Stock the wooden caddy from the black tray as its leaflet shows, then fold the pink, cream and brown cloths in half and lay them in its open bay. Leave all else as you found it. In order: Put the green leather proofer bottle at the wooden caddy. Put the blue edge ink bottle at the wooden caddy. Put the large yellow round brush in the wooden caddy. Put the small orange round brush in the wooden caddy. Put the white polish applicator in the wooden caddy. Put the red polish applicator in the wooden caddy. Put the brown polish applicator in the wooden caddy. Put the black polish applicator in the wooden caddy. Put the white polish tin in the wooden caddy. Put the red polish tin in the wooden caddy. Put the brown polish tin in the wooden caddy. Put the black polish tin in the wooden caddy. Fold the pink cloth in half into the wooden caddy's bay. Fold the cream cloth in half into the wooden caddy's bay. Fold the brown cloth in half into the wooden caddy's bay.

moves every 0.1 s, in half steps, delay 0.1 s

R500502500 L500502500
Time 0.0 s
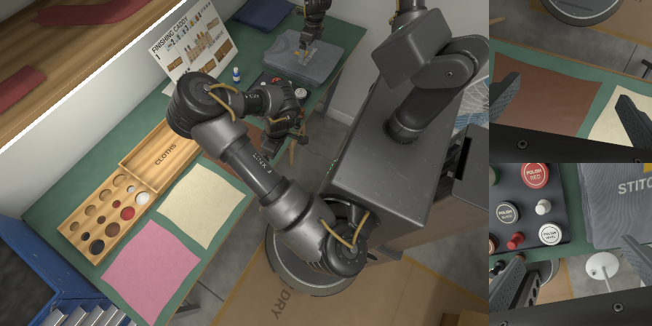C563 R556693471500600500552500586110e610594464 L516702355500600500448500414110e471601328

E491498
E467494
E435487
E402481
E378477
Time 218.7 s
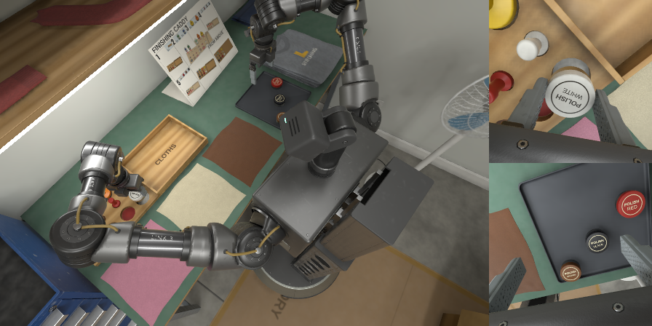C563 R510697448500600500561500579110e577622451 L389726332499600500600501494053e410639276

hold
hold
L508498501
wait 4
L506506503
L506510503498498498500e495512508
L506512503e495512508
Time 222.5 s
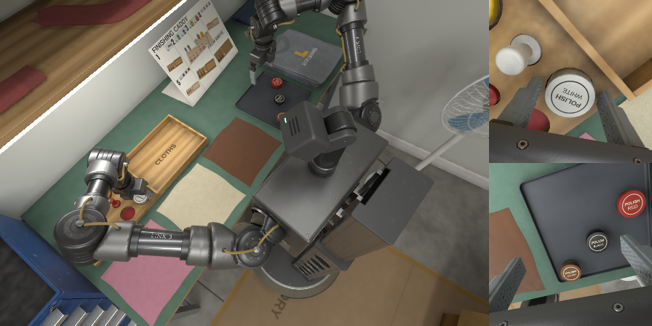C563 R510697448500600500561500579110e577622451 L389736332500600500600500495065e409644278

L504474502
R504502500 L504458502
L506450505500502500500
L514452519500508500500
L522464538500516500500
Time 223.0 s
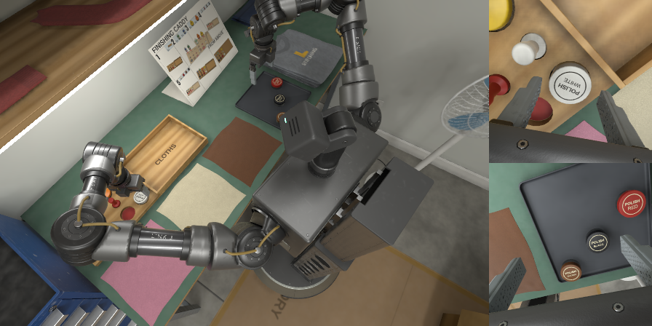C563 R510697448500600500561500579110e577622451 L390726333500600500600500493065e411639278

L534482562500524500500
L543494578500530500500
L546500585500534500500
L546502587500536500500
L548502587500536500500
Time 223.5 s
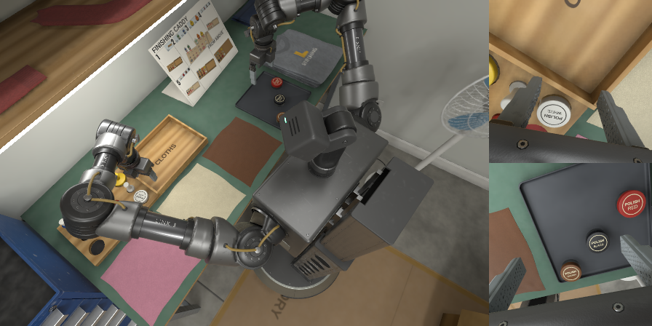C563 R510697448500600500561500579110e577622451 L399724352500600500595500468065e414636295

L546500585500534500500e519502576
L546500585500534500500
L546500585502534500500
L546502585502536500500
L546500587502536500503
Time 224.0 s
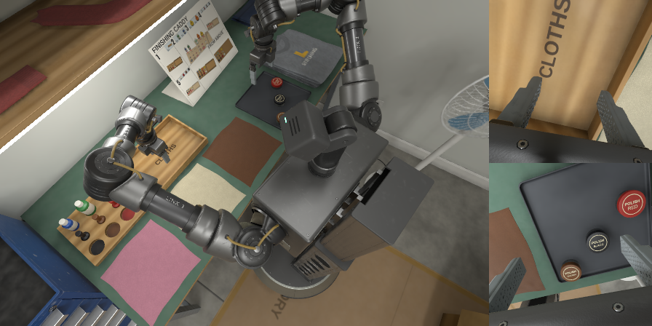C563 R510697448500600500561500579110e577622451 L409724373500600500581500441065e421635315

L546500587500536500500
L546502585500534500500
L546502585500534500500
L544500585502534500500
L543500580502532502500
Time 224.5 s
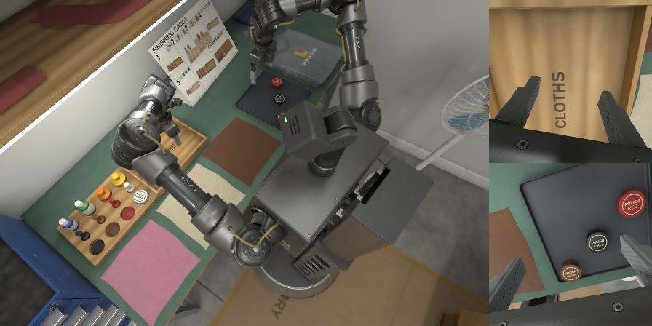C563 R510697448500600500561500579110e577622451 L420724395501600500559499420068e434636336

L539500574502530502500
L536500564500526500500
L529500553500522500500
L522502540502516500500
L517500528502512500500
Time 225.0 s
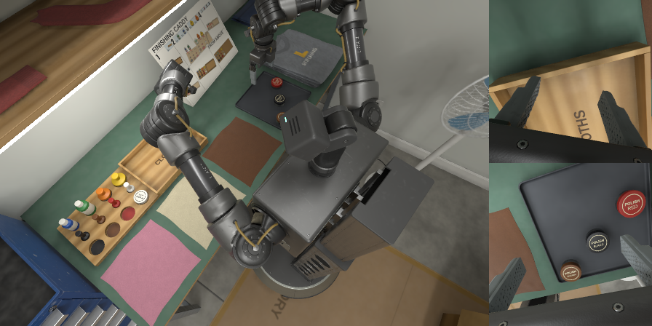C563 R510697448500600500561500579110e577622451 L427724410500600500541500409068e448640350

L511500515
hold
hold
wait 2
L504502498
L502504496
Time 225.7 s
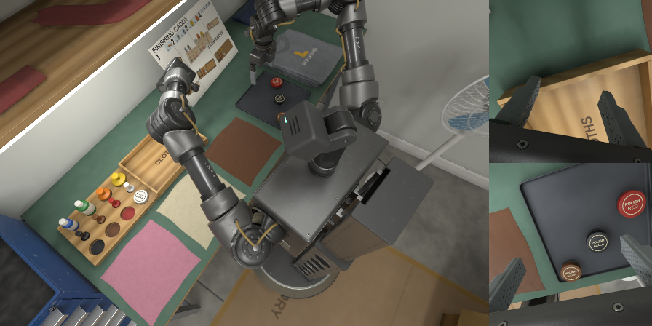C563 R510697448500600500561500579110e577622451 L428724412500600500539500408068e450641351

hold
hold
hold
hold
B500500494
B500500484
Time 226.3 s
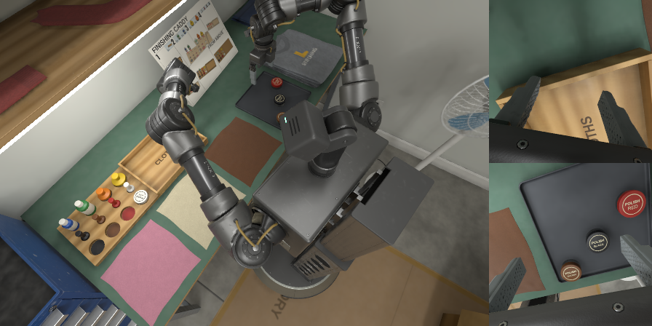C563 R510697448500600500561500579110e577622451 L428724411500600500539500408068e449641352

L504500500 B500500471
R508502503e460506497 L506500502 B500500460
R510502502 L508500502500502502500 B500500450
B500500442
L506500500 B500500434
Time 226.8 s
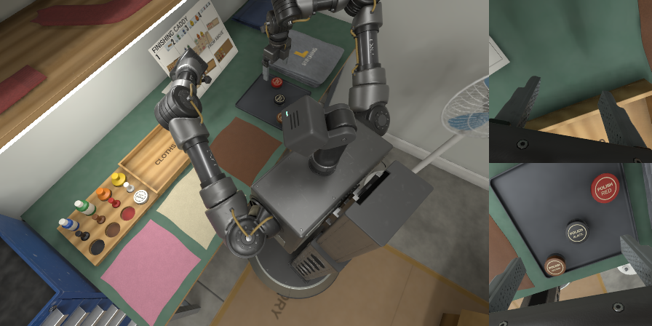C563 R530697453500600500572500570110e600624447 L443724429500600500524500403068e457641368

B500500430
R506502499 B500500425
B500500423
B500500423
B500500424
